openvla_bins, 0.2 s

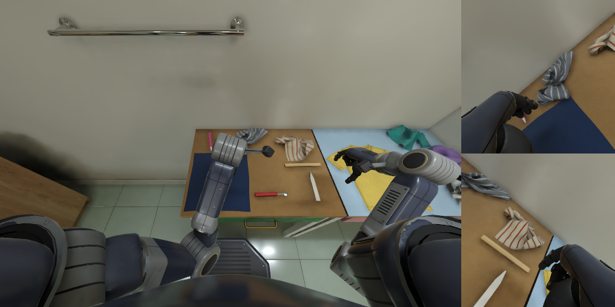R 422 59 580, 0 58 81, -5 -81 58, 55, tips 15 -1 124, 15 94 125, 6 43 75, -10 40 66, -22 39 60. L 15 19 592, -1 58 82, -5 81 -58, 96, tips 15 12 123, 21 -106 124, 4 -106 125, -13 -107 122, -28 -104 102. Base. Head 0 54. Camera 1447, 0 -58 -81

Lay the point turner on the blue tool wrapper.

126 131 131 128 116 111 102 128 134 121 128 119 116 128 128 128 128 128 128 128 128 128 113 123 134 129 136 145 255 128 128 128 128 128 128 128 128 128 128 128 128 128 128 128 128 128 128 128 128
